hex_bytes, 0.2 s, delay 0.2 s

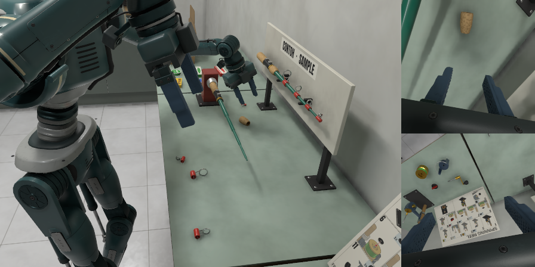R -11 237 492, 38 92 -4, 11 0 99, 110. L 185 530 1141, 41 91 5, 83 -39 41, 49. Base. Camera 1505, 1 52 85, 100 -2 0

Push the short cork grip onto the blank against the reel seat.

8008008008008008000008A384D9A89B98C675E8E6800800800
